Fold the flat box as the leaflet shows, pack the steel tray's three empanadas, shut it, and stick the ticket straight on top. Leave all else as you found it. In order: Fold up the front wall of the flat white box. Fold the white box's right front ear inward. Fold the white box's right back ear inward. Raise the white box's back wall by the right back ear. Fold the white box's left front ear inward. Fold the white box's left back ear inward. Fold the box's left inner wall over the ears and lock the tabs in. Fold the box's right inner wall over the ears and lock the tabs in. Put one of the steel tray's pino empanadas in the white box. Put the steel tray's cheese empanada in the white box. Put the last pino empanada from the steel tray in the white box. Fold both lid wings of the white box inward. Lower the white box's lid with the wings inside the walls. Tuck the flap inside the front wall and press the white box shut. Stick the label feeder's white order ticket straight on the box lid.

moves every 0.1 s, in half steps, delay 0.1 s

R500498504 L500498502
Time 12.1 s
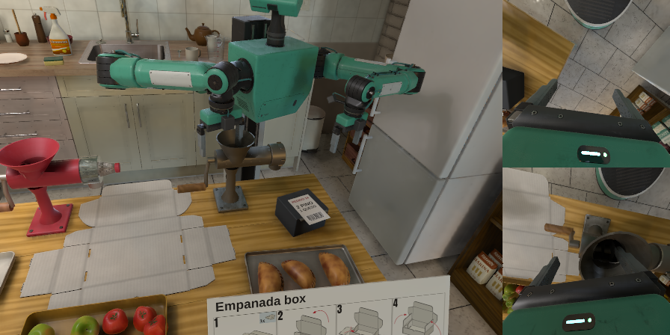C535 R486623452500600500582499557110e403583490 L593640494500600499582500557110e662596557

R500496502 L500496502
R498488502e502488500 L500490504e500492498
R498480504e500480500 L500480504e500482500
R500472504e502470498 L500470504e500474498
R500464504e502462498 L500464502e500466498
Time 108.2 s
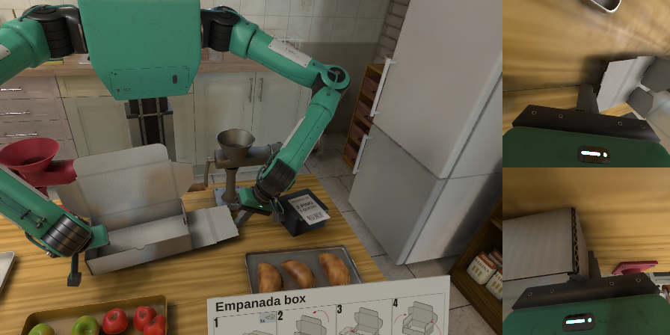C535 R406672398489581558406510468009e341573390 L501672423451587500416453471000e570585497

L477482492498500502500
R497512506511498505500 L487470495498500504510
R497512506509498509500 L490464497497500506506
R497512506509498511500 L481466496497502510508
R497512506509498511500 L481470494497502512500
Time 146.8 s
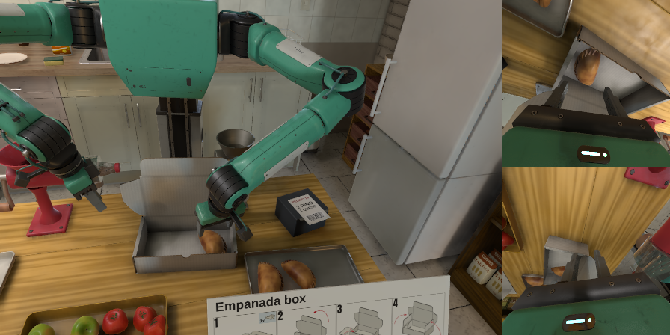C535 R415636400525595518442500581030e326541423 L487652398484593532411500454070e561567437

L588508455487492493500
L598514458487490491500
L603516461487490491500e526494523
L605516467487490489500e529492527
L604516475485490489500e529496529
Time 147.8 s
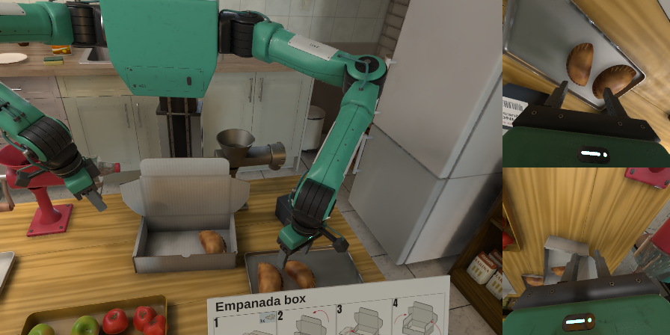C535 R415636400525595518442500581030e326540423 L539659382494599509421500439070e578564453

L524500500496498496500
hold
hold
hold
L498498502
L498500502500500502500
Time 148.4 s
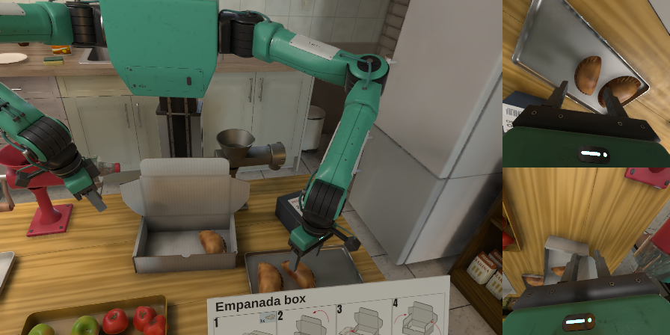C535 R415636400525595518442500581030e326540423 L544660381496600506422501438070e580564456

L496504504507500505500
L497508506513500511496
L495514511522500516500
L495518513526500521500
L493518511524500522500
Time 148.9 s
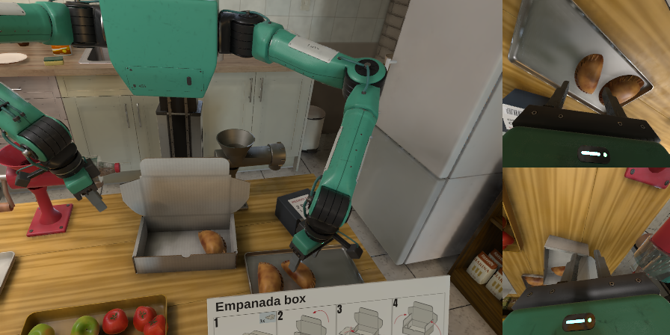C535 R415636400525595518442500581030e326540423 L544662382489598515422501438066e578567454

L495518509520500516500
L495520507511500509500
L496522504504500504500
L498514504
hold
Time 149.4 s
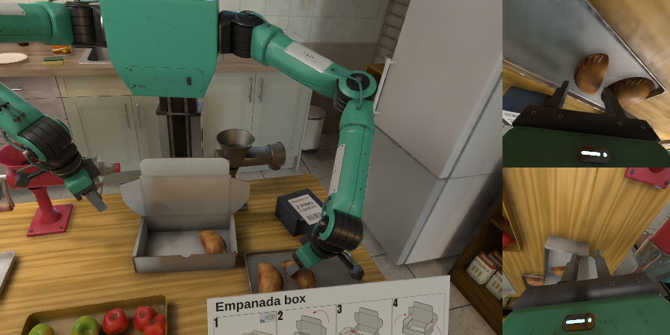C535 R415636400525595518442500581030e326540423 L543668384477593530421500438066e573574449

hold
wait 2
L500500502
L500502502
L498506502
L498508502
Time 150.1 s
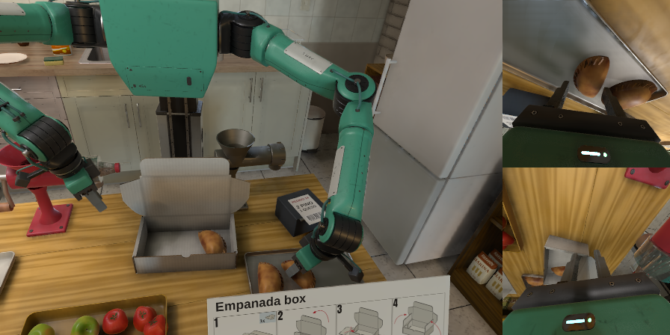C535 R415636400525595518442500581030e326540423 L543669384477593530422500438066e573574449

L498510504
L498510502
L498508502
L498508502
L498508502
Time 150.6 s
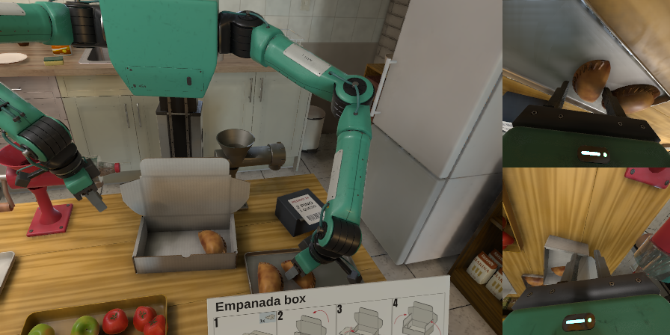C535 R415636400525595518442500581030e326540423 L543672384477593530421500438066e572576449

L498498502
hold
hold
hold
hold
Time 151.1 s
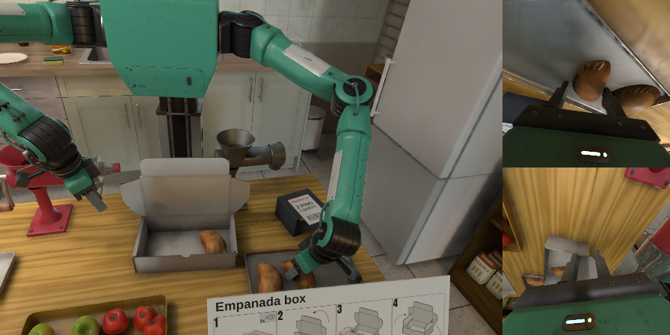C535 R415636400525595518442500581030e326541423 L543672384477593529421500438066e572576449

hold
L500502502
L500506502
L500508502
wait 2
L500508502500500500500
hold
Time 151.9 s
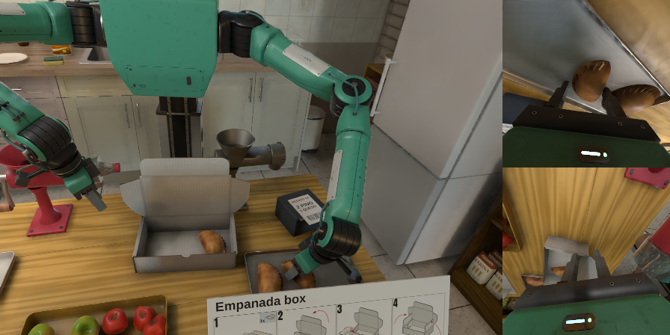C535 R415636400525595518442501581030e326541423 L543673384476593529421499438066e572577449

L500508504498500500500
hold
hold
L500504504500500500492
L500500502
hold
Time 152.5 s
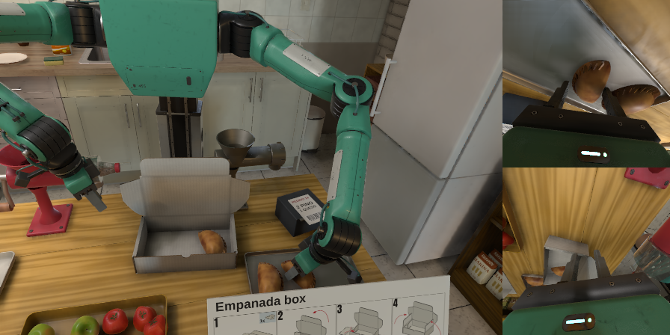C535 R415636400525595518442500581030e326541423 L543673384476593529421499438063e572577449

hold
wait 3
L498500504500500500497
L498500504500500500496
L498500502500500500509
L498500502500500500497
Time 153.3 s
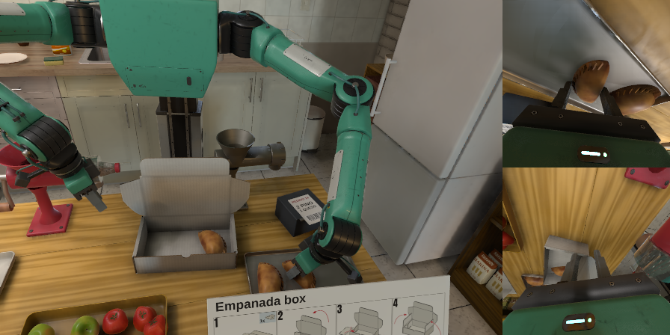C535 R415636400525595518442500581030e326540423 L543673384476593529422499438056e572576449

hold
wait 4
L500492504
L500484504
L498470502
L498458500
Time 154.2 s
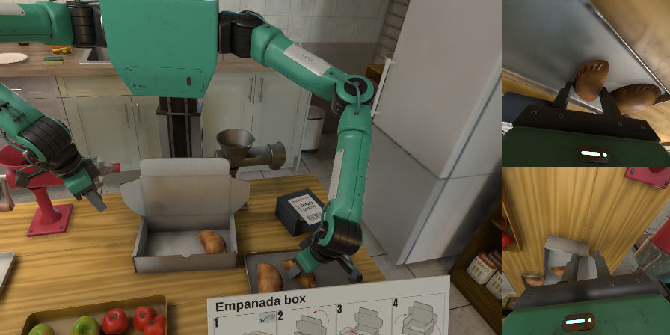C535 R415636400525595518442500581030e326540423 L543671384476593529422499438054e573576449

L498436498
L498420496
L486426497500504500500
L470446503500510500500
L445470510502520500500
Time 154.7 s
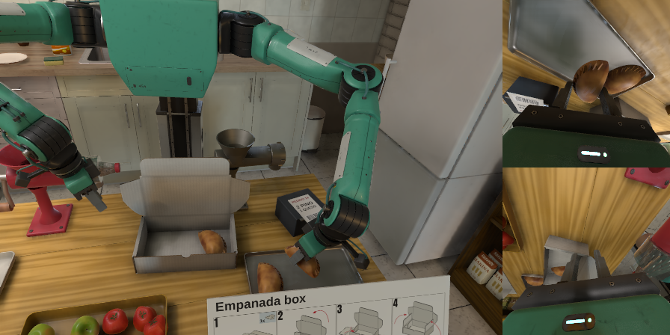C535 R415636400525595518442500581030e326540423 L542656383476593529421499439054e576568452

L423486516502528498500
L407494519500534498500
L402496520500536500500e462496462
L400496522500536500500e458498458
L400496522500536500500e451500455
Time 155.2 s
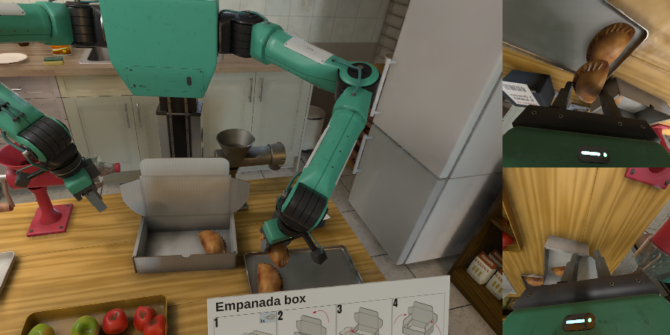C535 R415636400525595518442500581030e326540423 L522652387485593535408500461054e571566445

L402498522502536500500
L402496520500536502500
L402498522500536502500
L403496520500536500500
L403498520500536500500
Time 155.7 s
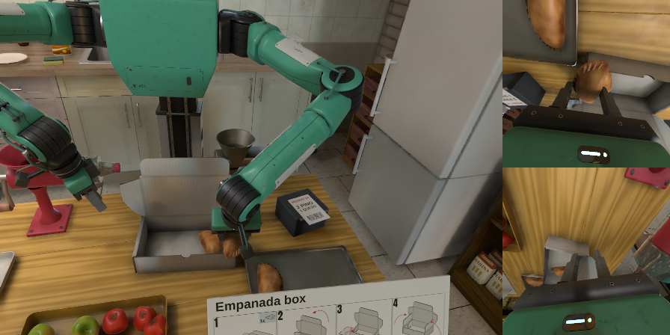C535 R415636400525595518442500581030e326540423 L496652392498593538400500493054e558566435

L403498520500534500500
L413498519500530502500
L429500517500526502500
L457510516500516500500e456504480
L483518516e479508492
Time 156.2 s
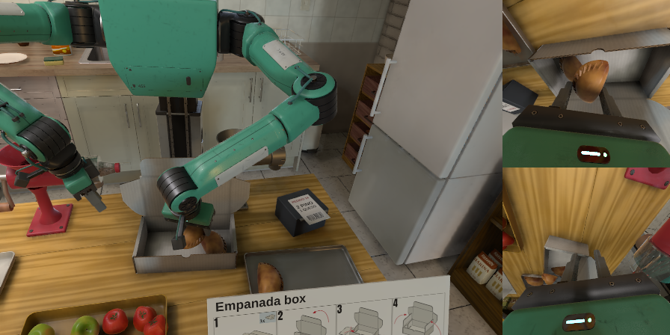C535 R415636400525595518442500581030e326540423 L473652397509593537403500523054e541568425

L499512510
L500504504500500502500
L500498502
hold
L500500502
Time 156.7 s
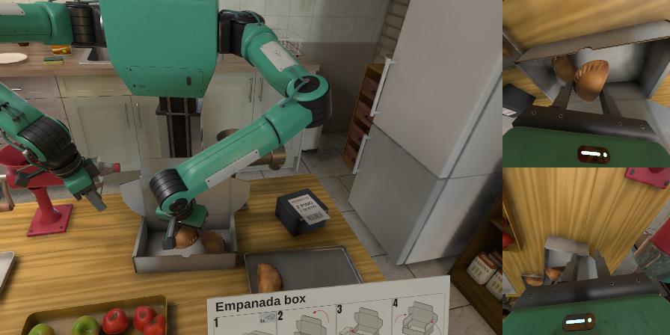C535 R415636400525595518442500581030e326540423 L470655399510592537403500526054e539569424

L498512504498502500500
L495526509498504500500
L495538507500504500500
L498544504
L502546502
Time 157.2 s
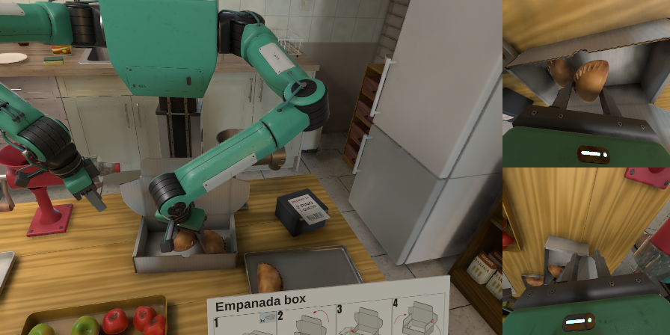C535 R415636400525595518442500581030e326540423 L469660399510593536404500528054e537572424

L502544502
L502536502
L500524502
L500518502
L500514504
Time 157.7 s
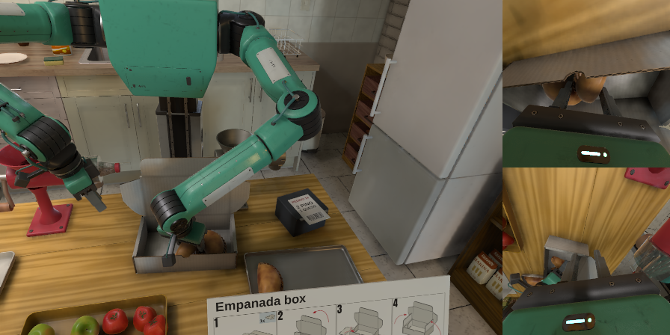C535 R415636400525595518442500581030e326540423 L469671399510593536404500528054e535578425

L500508502
hold
hold
L500498502500500500509
hold
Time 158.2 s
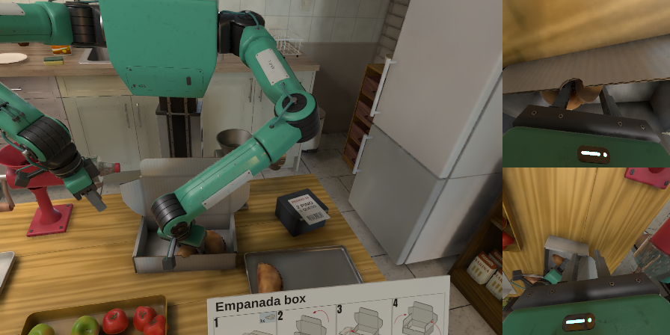C535 R415636400525595518442501581030e326540423 L469673400510593536404500528054e534580425

hold
hold
L502496502
L502478502
L500456502
L500438500
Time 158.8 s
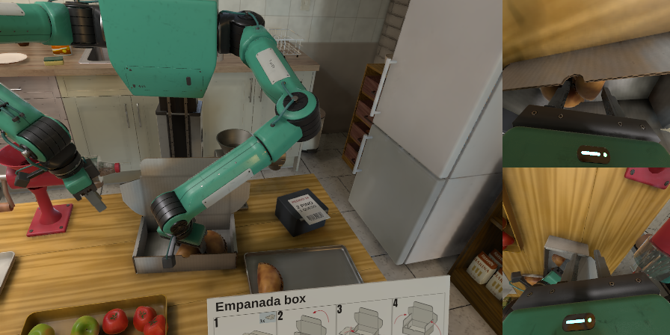C535 R415636400525595518442500581030e326540423 L469670399510593536404500528063e534579425

L500430498
L499422492
L501422486
L512440481498498500500
L530466481496494500503e519472504
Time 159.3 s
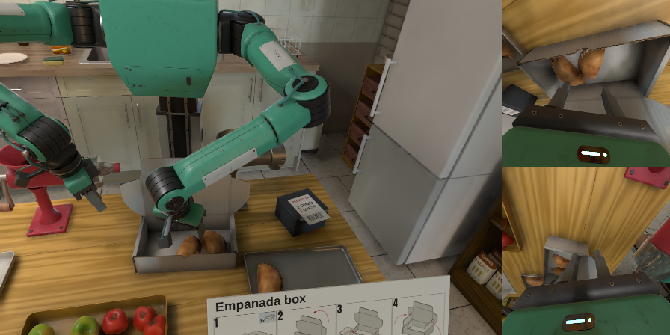C535 R415636400525595518442500581030e326540423 L469651397510593536404500528063e538569424

L558488478494492501500e533482513
L579496470490490501500
L591502467490488503500
L593504466490488503503
L595504466488488501500
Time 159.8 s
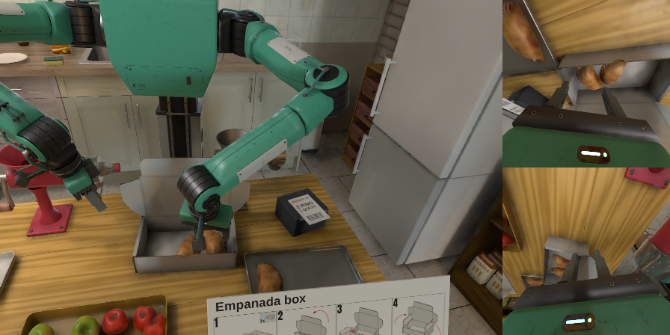C535 R415636400525595518442500581030e326540423 L487649389506595530402500519069e549564429

L595506466488488501503
L593512464486486501500
L591522465484484502504
L585532467480482500500
L579538468480482500500
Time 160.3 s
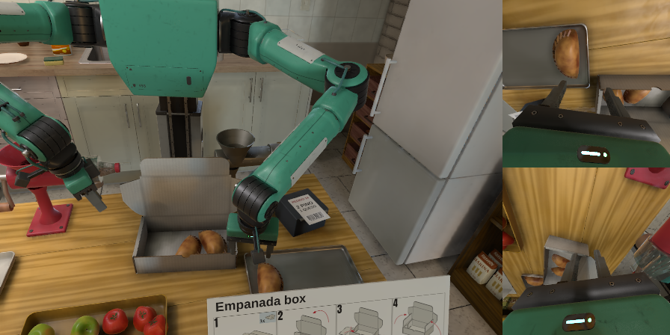C535 R415636400525595518442500581030e326540423 L512653379501598518400500506076e563564438

L562532476482484500500
L543522484488488499500
L519510494494494499500
hold
hold
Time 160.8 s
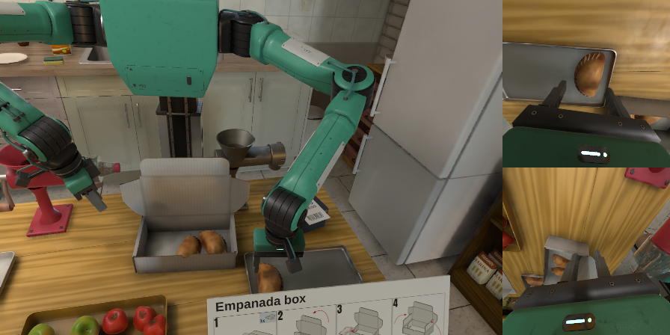C535 R415636400525595518442500581030e326540423 L524660374500600508400500495076e569567443

hold
hold
L498502504506500501500
L499508508516500502497
L499516510526498501500
L497520512532498503500
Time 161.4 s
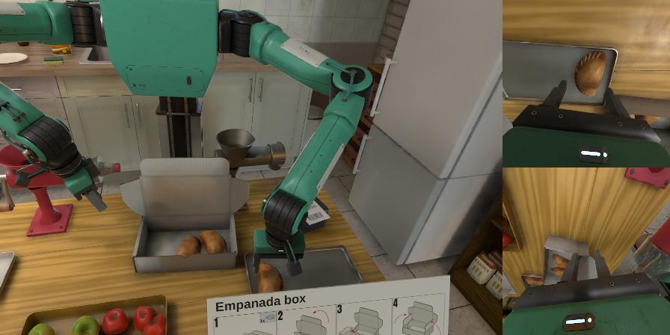C535 R415636400525595518442500581030e326540423 L524661374499599513400500495073e567568442

L495518513530500503500
L497516510526500501500
L499520508516500500500
L500522504
L500516504502500500500
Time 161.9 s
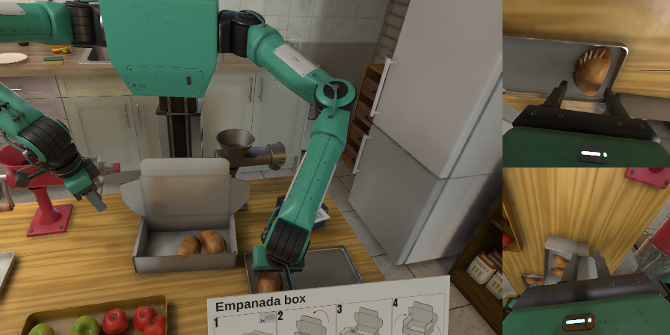C535 R415636400525595518442500581030e326540423 L524666376497593536400499494073e557575436

hold
hold
hold
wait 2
L498502502
L498506502
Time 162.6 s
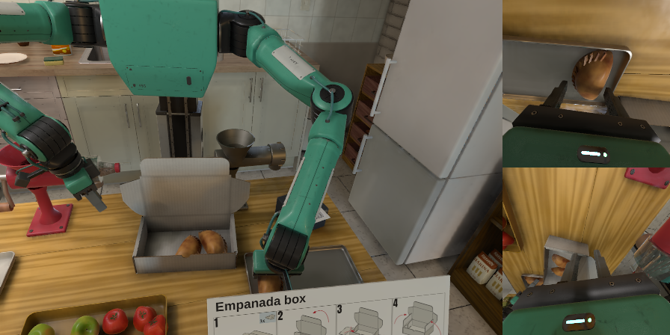C535 R415636400525595518442500581030e326540423 L524669377497593537400499494073e556577435

L498508502
L498508502
L498510502
L498510502
L500510504
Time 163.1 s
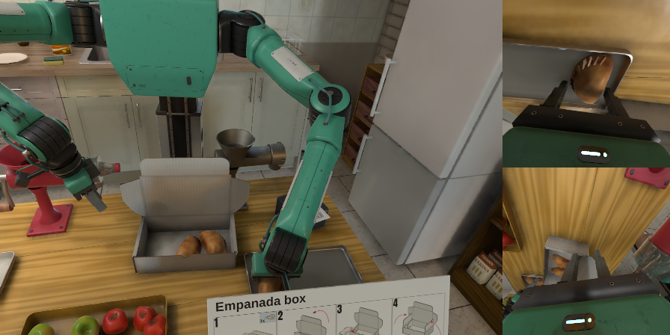C535 R415636400525595518442500581030e326540423 L524671376497593537400499494073e555578435

L500508504
L500498502
hold
hold
hold
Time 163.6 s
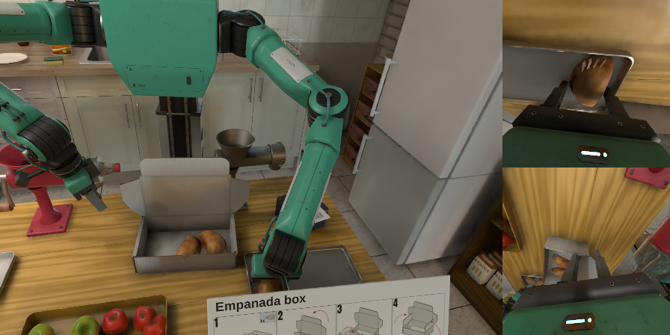C535 R415636400525595518442500581030e326540423 L523673376497593537400499494073e554579435

hold
hold
L500504504
L500508504
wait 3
L500504504500500500492
L500502504
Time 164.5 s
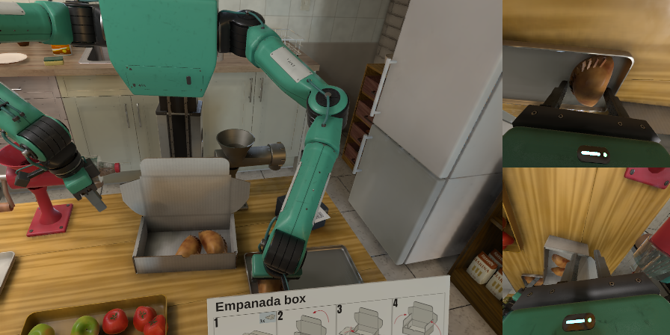C535 R415636400525595518442501581030e326540423 L523673376497593537400499494073e554579435

hold
hold
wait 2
L500502504500500500497
L500502504500500500496
L500502504500500500509
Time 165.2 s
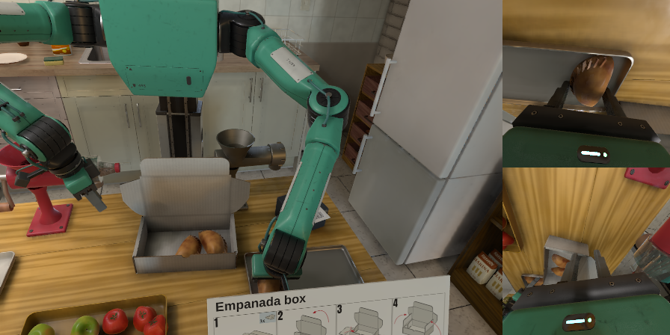C535 R415636400525595518442500581030e326540423 L523673376497593537400499494065e554579435

L500502504500500500497
hold
hold
hold
hold
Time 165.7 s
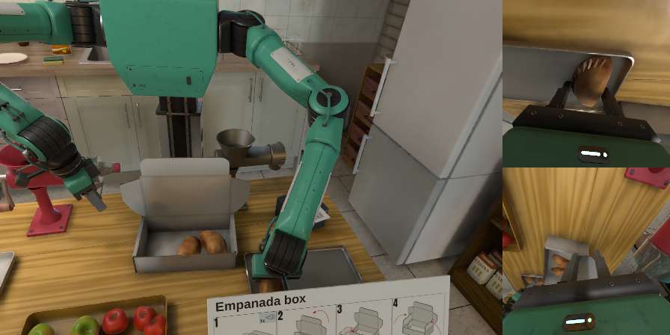C535 R415636400525595518442500581030e326540423 L524673376497593537400499494061e554579435

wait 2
L498492504
L498482504
L500466502500500500497
L500452502500500500496
L498430498500500500509
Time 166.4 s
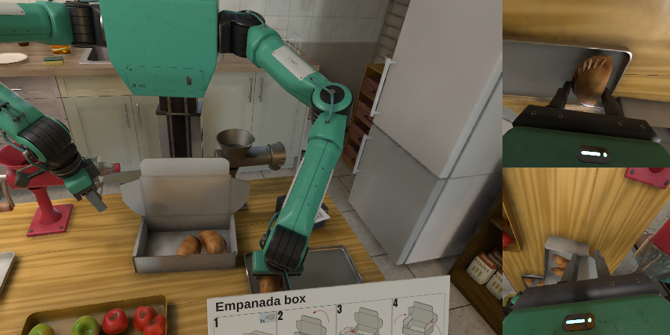C535 R415636400525595518442500581030e326540423 L524668377497593537400499494059e556577435

L493414495500498500497
L476428502
L455456513500496500497
L451480515
L471492511500498500497
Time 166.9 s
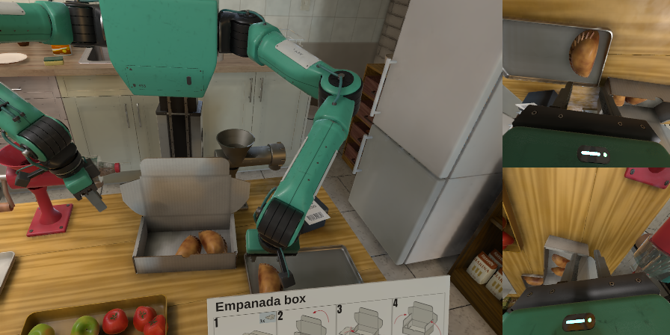C535 R415636400525595518442500581030e326540423 L517652377497593537400499492053e559569436

hold
L500498502500500500497
L500498502
L498498504500500500497
hold
